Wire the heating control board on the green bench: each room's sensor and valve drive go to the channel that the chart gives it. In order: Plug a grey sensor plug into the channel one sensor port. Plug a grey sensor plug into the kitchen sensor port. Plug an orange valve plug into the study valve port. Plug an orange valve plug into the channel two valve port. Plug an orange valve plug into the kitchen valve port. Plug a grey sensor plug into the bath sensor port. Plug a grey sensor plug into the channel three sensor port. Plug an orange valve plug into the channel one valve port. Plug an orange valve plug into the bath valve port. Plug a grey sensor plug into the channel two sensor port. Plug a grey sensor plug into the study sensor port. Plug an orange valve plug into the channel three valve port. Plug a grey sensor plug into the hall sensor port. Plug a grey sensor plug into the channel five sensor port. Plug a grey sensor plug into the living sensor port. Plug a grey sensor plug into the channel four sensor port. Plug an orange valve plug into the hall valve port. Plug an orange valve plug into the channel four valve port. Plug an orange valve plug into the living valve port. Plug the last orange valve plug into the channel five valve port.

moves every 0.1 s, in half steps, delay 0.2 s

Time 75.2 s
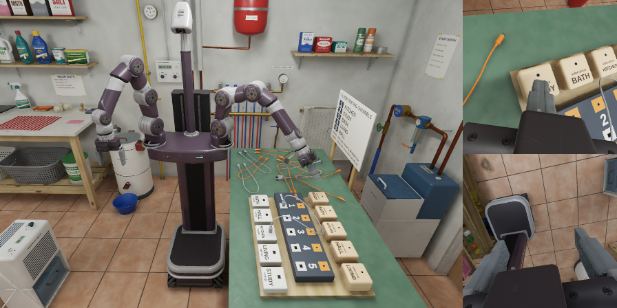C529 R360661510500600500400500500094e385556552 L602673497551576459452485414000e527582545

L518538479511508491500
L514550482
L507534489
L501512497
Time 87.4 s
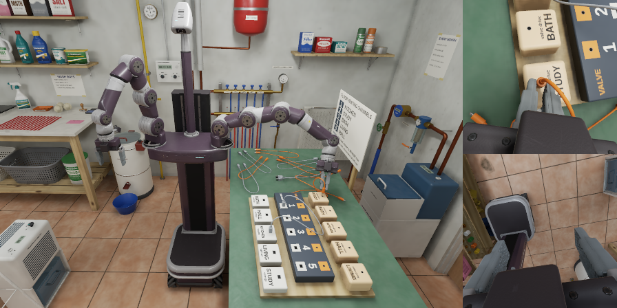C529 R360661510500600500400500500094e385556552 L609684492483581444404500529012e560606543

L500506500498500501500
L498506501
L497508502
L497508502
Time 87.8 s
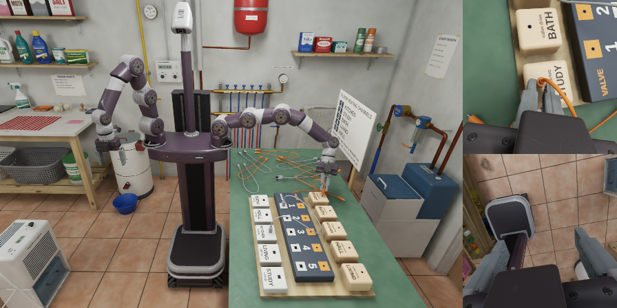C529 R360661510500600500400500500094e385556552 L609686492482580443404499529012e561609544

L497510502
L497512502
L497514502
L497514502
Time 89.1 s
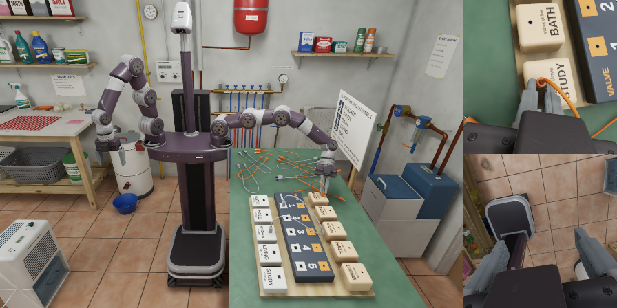C529 R360661510500600500400500500094e385556552 L609689492482579441404500528012e561611544

hold
L497498502
L498494504
L499472517
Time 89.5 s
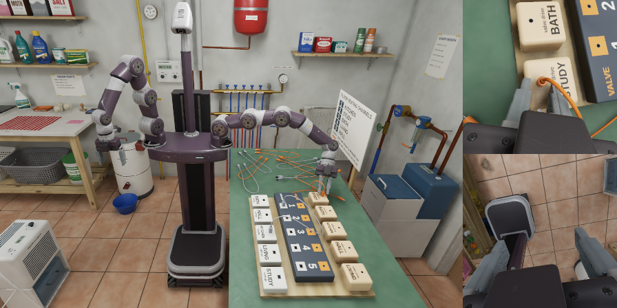C529 R360661510500600500400500500094e385556552 L609690492482579442404498528027e562612544

L501446532
L498414539
L492396533501504497500
L491416520497516492500
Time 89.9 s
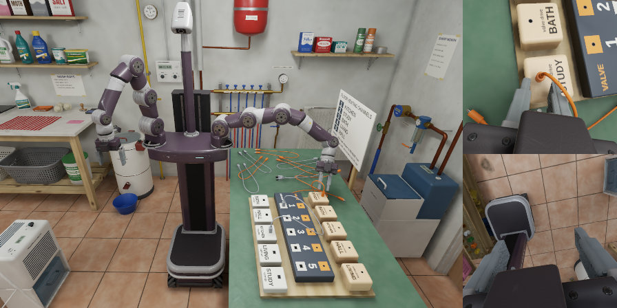C529 R360661510500600500400500500094e385556552 L610685495482580442404498528027e561607546

L489452509494530487500
L488470503491542482500
L483472503487548480493
L476472508485552476500
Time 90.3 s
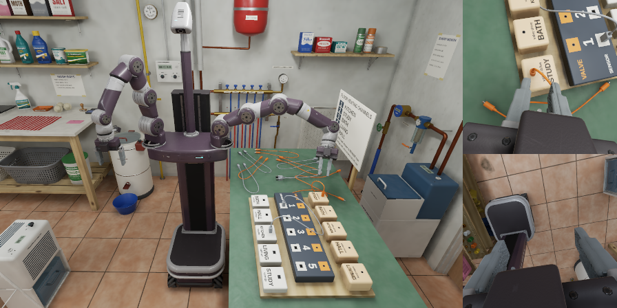C529 R360661510500600500400500500094e385556552 L608669500480580443408504538027e558598549

L470474509484554475500
L466480510483552477500
L466484510482552478500
L466486510481552477500
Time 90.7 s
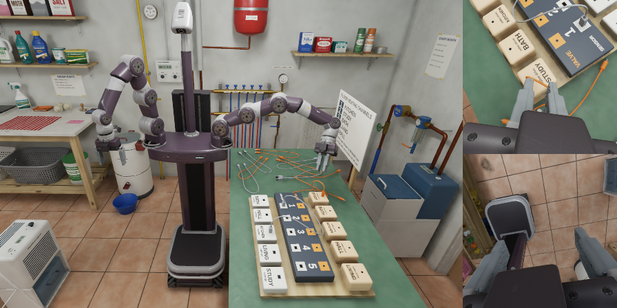C529 R361661510500600500400500500094e385556552 L605664501473578443426522564020e557596549

L464490511481552477500
L464492511479550478500
L461494510477550479500
L464494511476550477500
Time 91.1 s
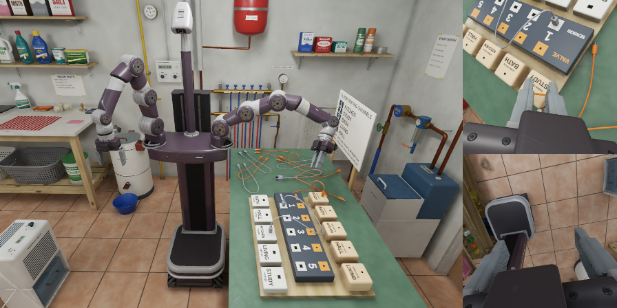C529 R360661510500600500400500500094e385556552 L597661503464575445465544583020e555594550

L464496511474550478500
L464500511474550478500
L464502511473550479500
L464506511472548478500
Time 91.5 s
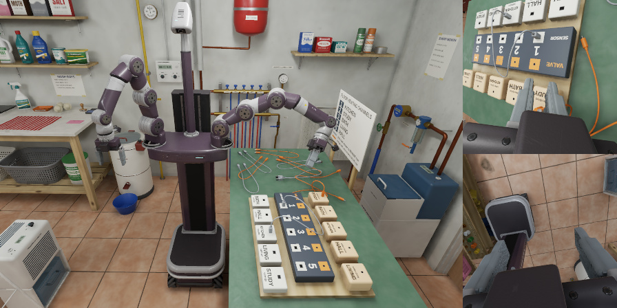C529 R360661510500600500400500500094e385556552 L590660505456572446504561579020e554591551

L466508510470548479500
L467512511470548479500
L469516510468546480500
L473520510467546481500
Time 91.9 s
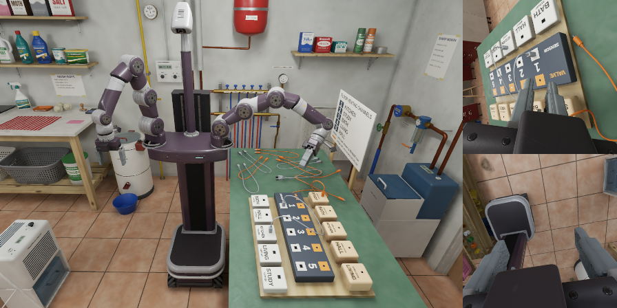C529 R360661510500600500400500500094e385556552 L584661507450569448536571560020e553591551

L476522508467546481500
L480524506467546481500
L482526505464544480500
L484526505462542481500
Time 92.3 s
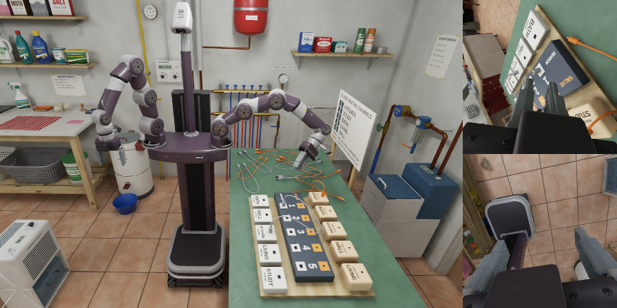C529 R360661510500600500400500500094e385556552 L578666509441565451564574521020e554593551

L485528507462542481500
L489528505462542481500
L489530502461542482500
L489530502459540483500
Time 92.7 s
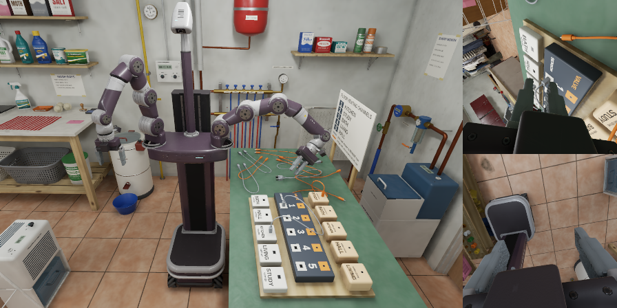C529 R360661510500600500400500500094e385556552 L575672510435560454574564479020e557599550

L490530504459540483500
L493528504459540483500
L492528503457538484500
Re498500501 L492528503458534486500e516534495
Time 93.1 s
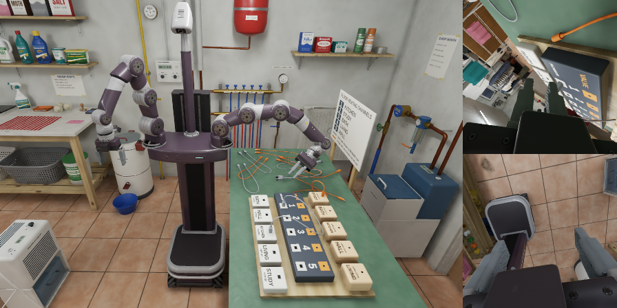C529 R360661510500600500400500500094e385556552 L573679511429555457568543441020e560607549

L492526503461532487500
L494522502466528488500
L494522502473522491500
L492538503483512496500
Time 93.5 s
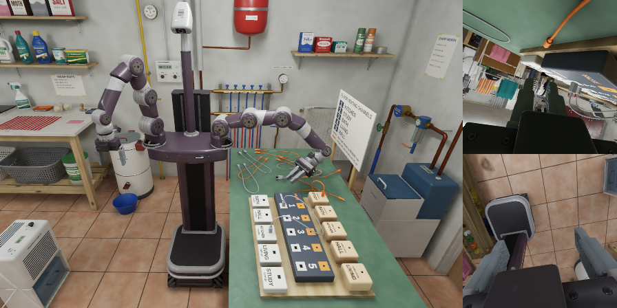C529 R360661510500600500400500500094e385556552 L572685511423550461552514416020e563615547

L492552503
L495538503
hold
hold
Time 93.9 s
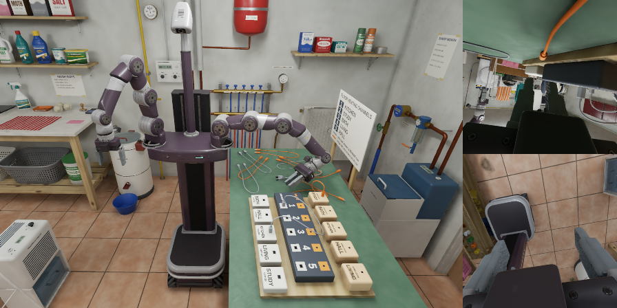C529 R360661510500600500400500500094e385556552 L571693512421548462543500410020e565623547

hold
hold
L481506493499500498497
L464514485
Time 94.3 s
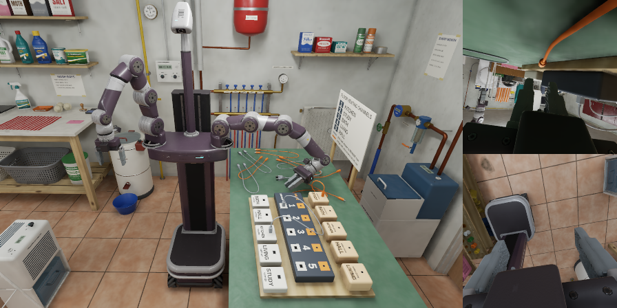C529 R360661510500600500400500500094e385556552 L571695512421548462544501410020e565624547

L458516482
L462514484502498499500
L471514488
L479516492
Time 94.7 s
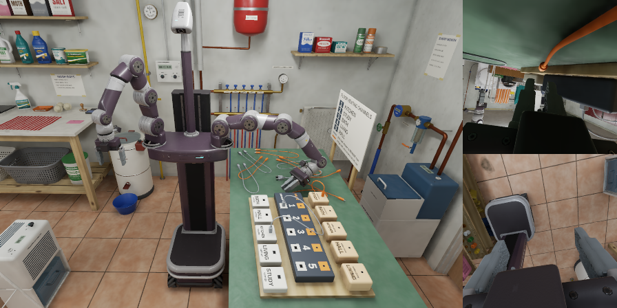C529 R360661510500600500400500500094e385556552 L566697510421548462544500410017e564622545

L485516495499500498500
L491514496
L493512497
L494510499
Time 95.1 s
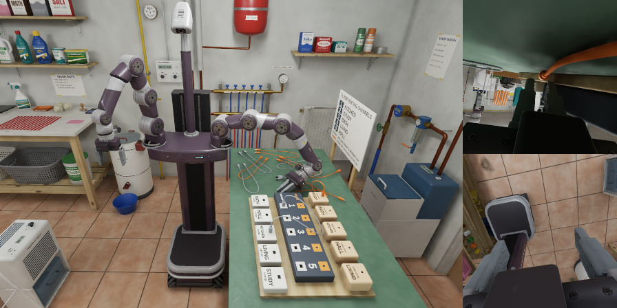C529 R360661510500600500400500500094e385556552 L560701507422549461544500410017e563621543

hold
L498500501500500500483
hold
hold
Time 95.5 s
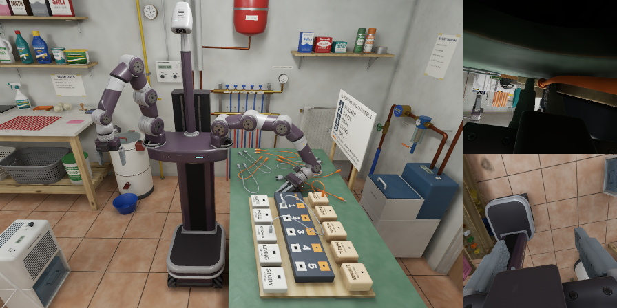C529 R360661510500600500400500500094e385556552 L560704507422549461544500410017e563623543

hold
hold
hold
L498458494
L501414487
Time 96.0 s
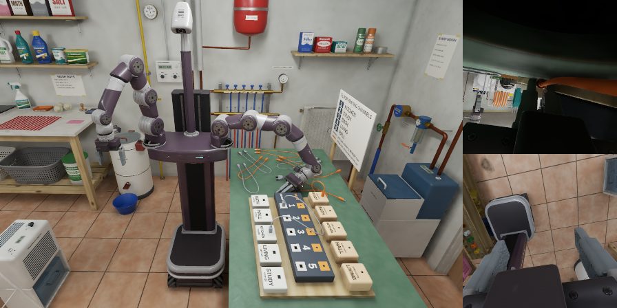C529 R360661510500600500400500500094e385556552 L560704507422549461544500410012e563623542

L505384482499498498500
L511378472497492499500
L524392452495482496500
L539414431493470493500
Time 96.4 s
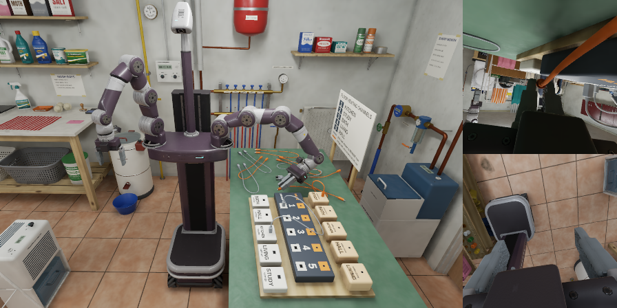C529 R360661510500600500400500500094e385556552 L561686503423550460546499411013e560611542

L557446414492456491500
L572474405491444489500
L582488406489438490500
L588492414489438490500
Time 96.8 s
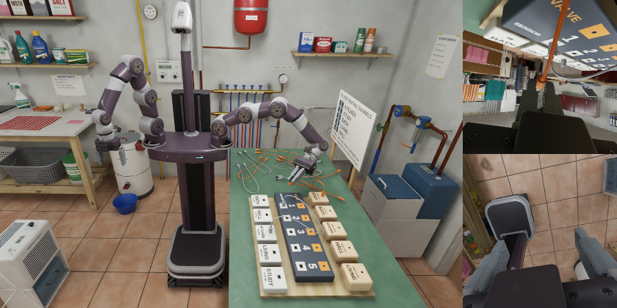C529 R360661510500600500400500500094e385556552 L568672490435552444562494422012e556600541

L591490426490436495500
L593486437492436498500
L593482449491436501500
L591476461490436504500
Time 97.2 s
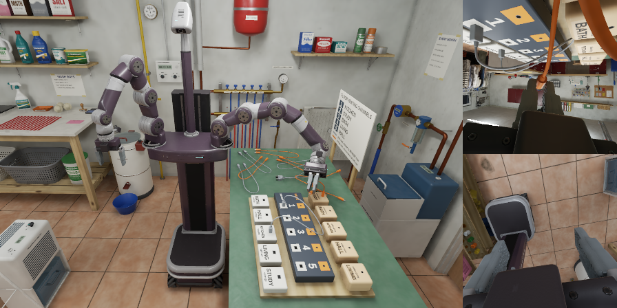C529 R360661510500600500400500500094e385556552 L586671472467549420588486455012e555600539

L589472472491436508500
L586472483491438513500
L583472493491440515500
L578474500489440516500
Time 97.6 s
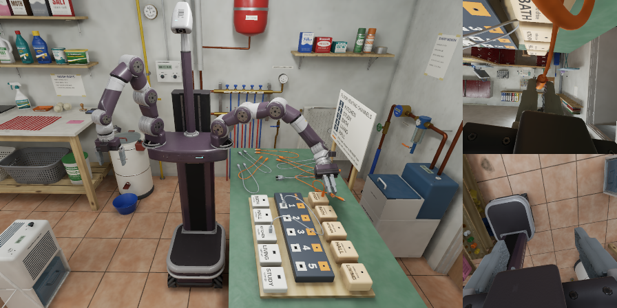C529 R360661510500600500400500500094e385556552 L608666462508544410599490504012e553599537

L572480509490440518500
L566484518489442521500
L555490524489444524500
L549494528488444526500
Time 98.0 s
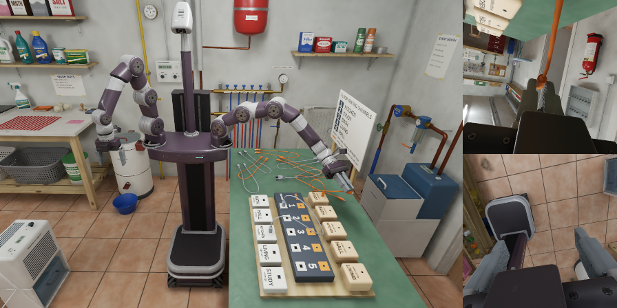C529 R360661510500600500400500500094e385556552 L624662462539541418589505545012e552598535

L539500532489444528500
L530504533489446531500
L520510535488448534500
L511514536486450535500
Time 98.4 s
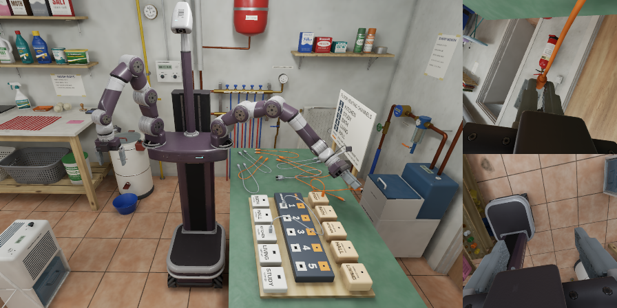C529 R360661510500600500400500500094e385556552 L634662468560545434562525574012e550596533

L501518535487452536500
L491522531486454537500
L482524528487454539500
L473526524486454542500
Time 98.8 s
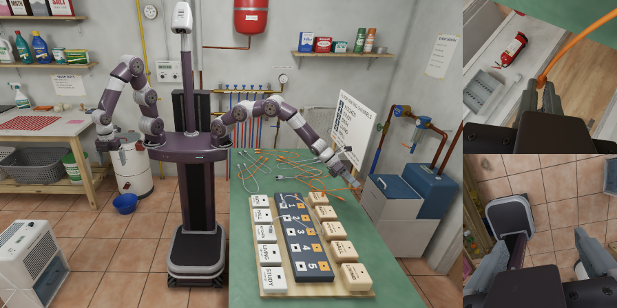C529 R360661510500600500400500500094e385556552 L636666474567556452525544586012e548595531

L464522518484458543500
L455520512484460543500
L444516505486462545500
L436508500485462547500
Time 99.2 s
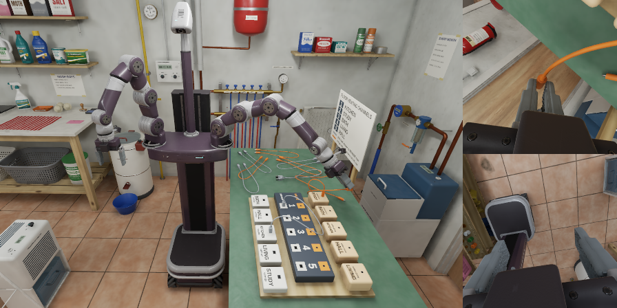C529 R360661510500600500400500500094e385556552 L631671479561571466482555582012e546593530

L429504493483464548500
L425502486483466548500
L419502480483470551500
L415502473481472552500
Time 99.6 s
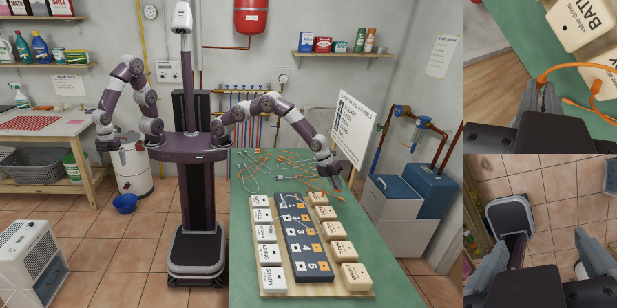C529 R360661510500600500400500500094e385556552 L617673478543585471444551566012e543589528

L409500465481472552500
L407498461482474554500
L408498459481478552500
L413500456481480549500
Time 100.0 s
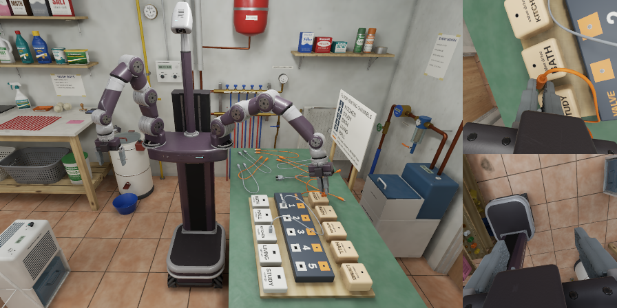C529 R360661510500600500400500500094e385556552 L600674472517593466416532545012e541587527

L427514456484484543500
L446532459486490535500
L470548467489494521500
L488554474495496510500
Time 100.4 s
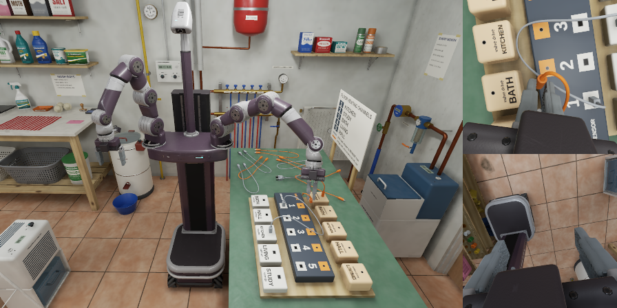C529 R360661510500600500400500500094e385556552 L583676463492590457405506530012e540589525

L496536486
hold
L499498503
hold
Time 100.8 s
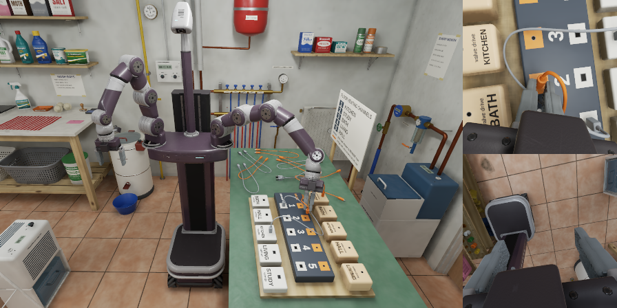C529 R361661510500600500400500500094e385556552 L581685458486588454404500528012e543597521

hold
L497502502487500506500
L497502502476500510500
L496504505466500514500
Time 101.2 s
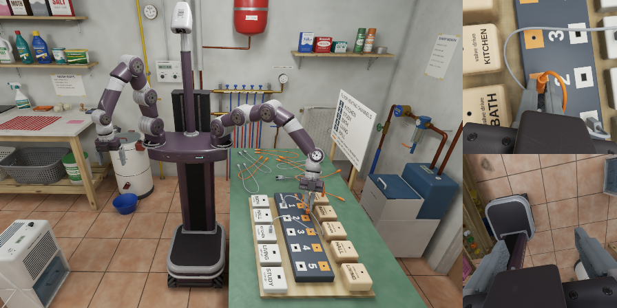C529 R360661510500600500400500500094e385556552 L581685458486587453404500528012e543597521

L496502505463500516500
L497502507465500515500
L498500504470500512500
L499498503481500507500
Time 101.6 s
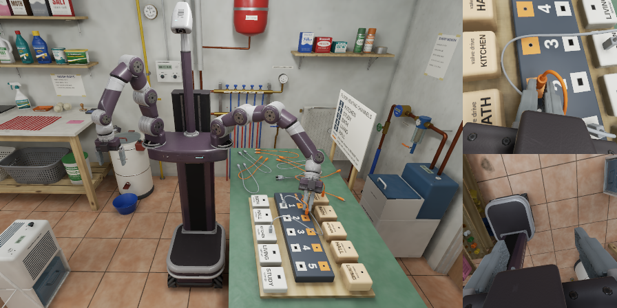C529 R360661510500600500400500500094e385556552 L580686458478572434404496528012e548600525

hold
L497498502
hold
hold
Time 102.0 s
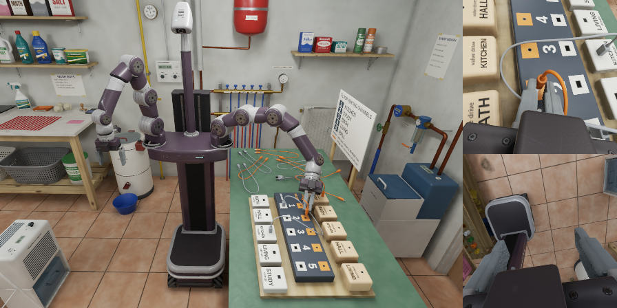C529 R360661510500600500400500500094e385556552 L580687458475563427404495529012e551604528

hold
L497496502
hold
hold
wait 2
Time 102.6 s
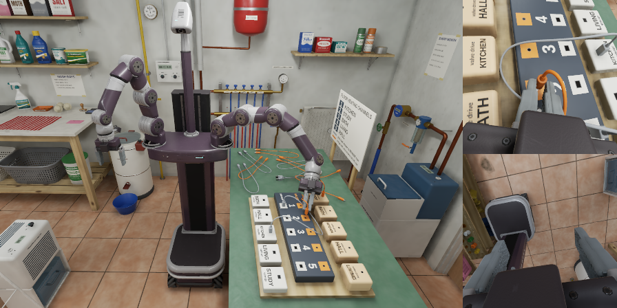C529 R360661510500600500400500500094e385556552 L580687458475563427404495529012e551604528

L498500501
L498504501
L498508501499498498500
L498508501
L498508501
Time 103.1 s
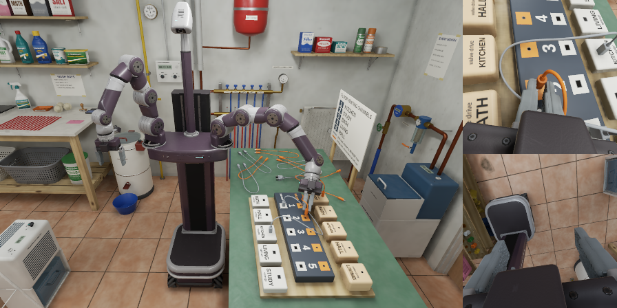C529 R360661510500600500400500500094e385556552 L580687458475563427404495529012e551605528

L498506501
L499506503
L498506504
L497508502
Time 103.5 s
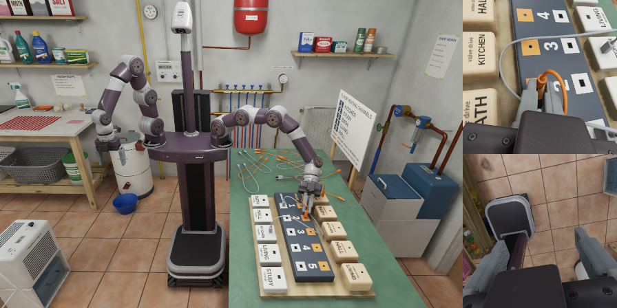C529 R360661510500600500400500500094e385556552 L580690458476563426404496528012e551606527

L498508501
hold
hold
hold
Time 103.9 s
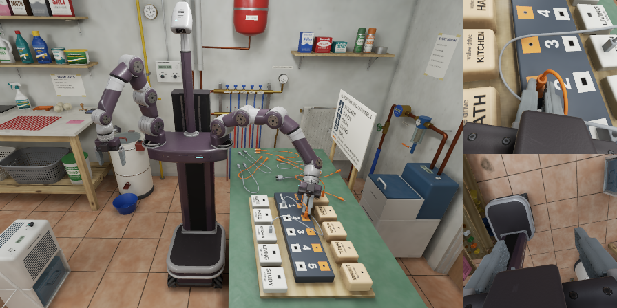C529 R360661510500600500400500500094e385556552 L580691458476563426404496528012e552607527

L497504502
L497506502
L497508502
L497508502
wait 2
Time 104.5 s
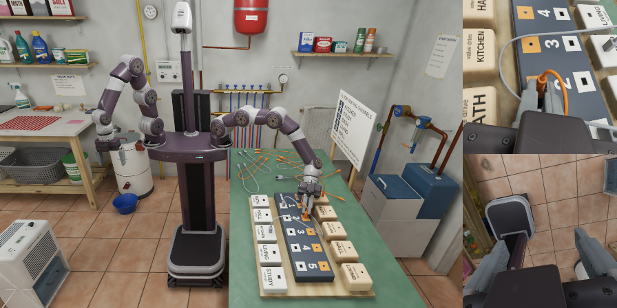C529 R360661510500600500400500500094e385556552 L580691458476562426404496528012e552608527

L498504501501500502500
Re500502500 L498502501502500506500e511500495
L498502501502500506500
hold
hold
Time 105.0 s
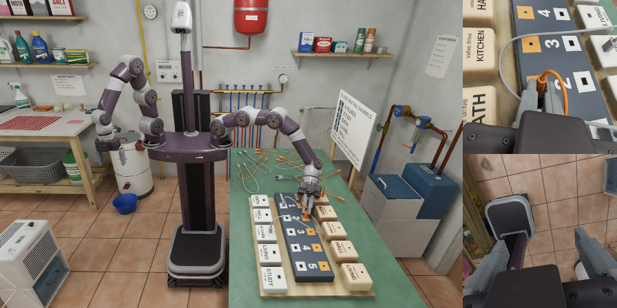C529 R360661510500600500400500500094e385556552 L580691458475562426404494528012e553608527

hold
L497502502500500500500
hold
hold
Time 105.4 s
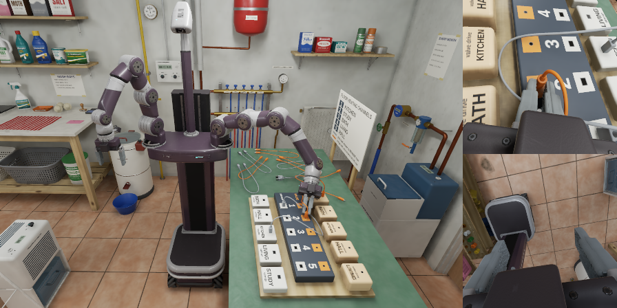C529 R360661510500600500400500500094e385556552 L580691458474561425404493528012e553608527

L498498501500500500500
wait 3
L498498501500500500510
L498498501500500500503
L498498501503500498500
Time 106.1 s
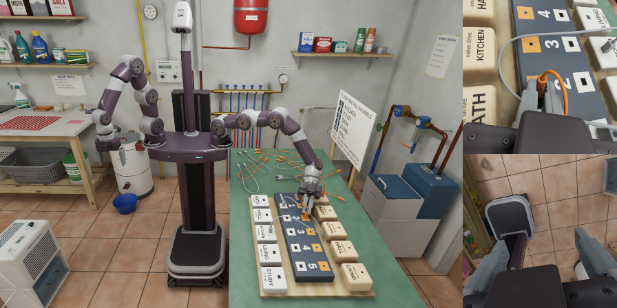C529 R360661510500600500400500500094e385556552 L580692458474561425404493528012e553608527

L497498502513500494500
L497498502522500491500
L496498500526500488500
L497496499526500488500
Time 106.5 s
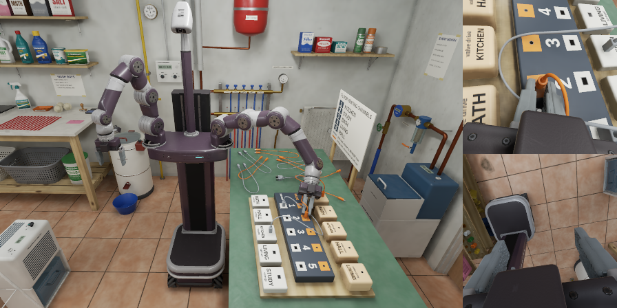C529 R360661510500600500400500500094e385556552 L580692458475564428404494528015e553607527

L497496499526502488500
L498496501526502488500
L498494501525500487500
L499494503523500488500
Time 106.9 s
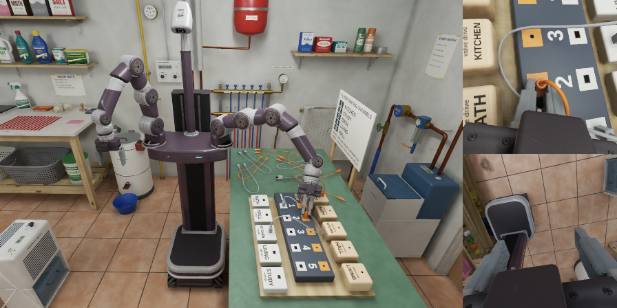C529 R360661510500600500400500500094e385556552 L580692458480578441404496527015e548602523

L498496501515500493500
hold
hold
L498498504500500500485
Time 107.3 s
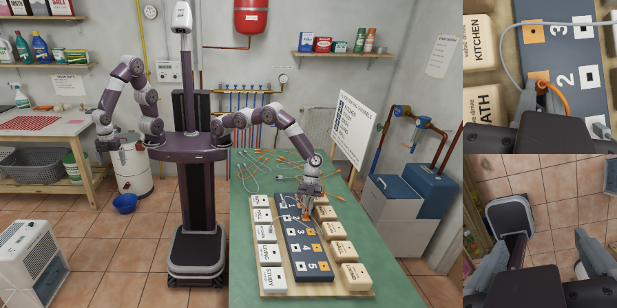C529 R360661510500600500400500500094e385556552 L580691458486587453404499527015e545600520

hold
hold
hold
hold
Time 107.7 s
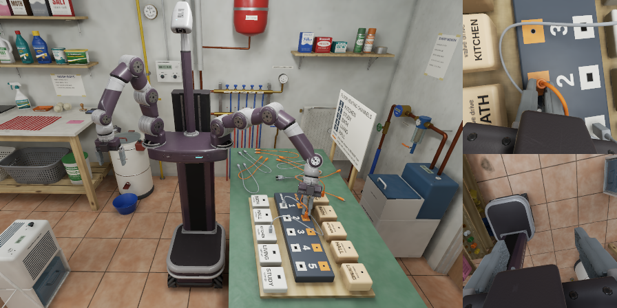C529 R360661510500600500400500500094e385556552 L580691458486588454404499527012e545600520

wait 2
L498496504498500501500
L498496504496500500500
L498500504
L498506504
L498510504501500502500
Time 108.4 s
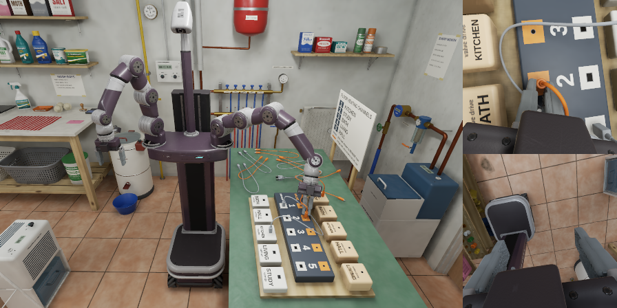C529 R360661510500600500400500500094e385556552 L580691458486587452404499527012e545599520

L498512504
L498514504
L496518505
L496520505
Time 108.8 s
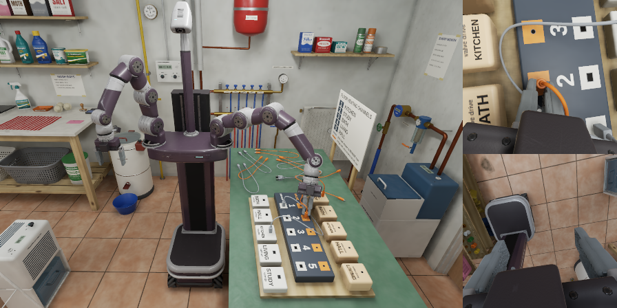C529 R360661510500600500400500500094e385556552 L580692458486586451404499527012e546600520

L496522505
hold
hold
L498506504
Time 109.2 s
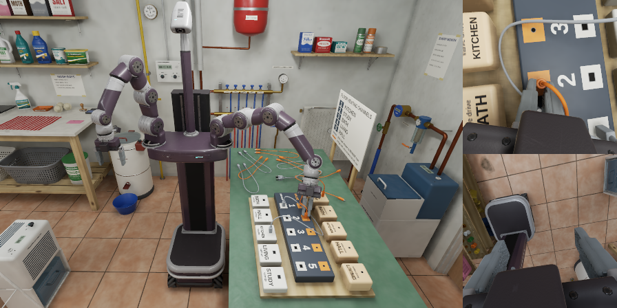C529 R360661510500600500400500500094e385556552 L580693458486586451404500527012e546601520

L498502504504500500515
L498500504
hold
hold
L500494504
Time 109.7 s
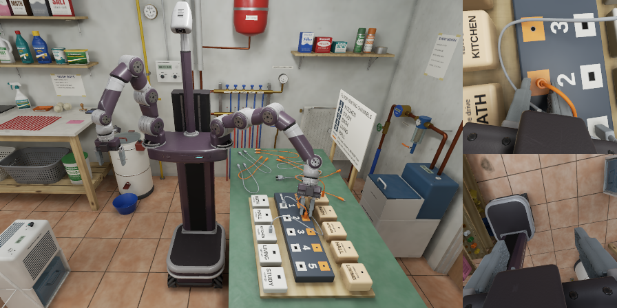C529 R360661510500600500400500500094e385556552 L580693458486587452404499527026e546600520

L506470520
L511442536499496503500
L515424543495486508500
L519424538494476513500
